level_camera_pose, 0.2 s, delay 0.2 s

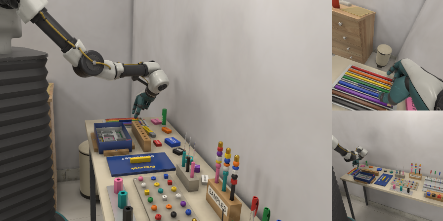R -122 453 1404, -36 93 -11, -24 2 97, 34, tips 15 13 124, 15 81 126, 7 43 74, -10 40 66, -21 39 60. Base. Camera 494, 2 29 96, 100 -5 0
R470613601464593489476502597034t500500500i500500500m500500500r500500500l500500500 B500500500

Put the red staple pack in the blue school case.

R478609584483598488466506594034t500499500r500500501l500500499
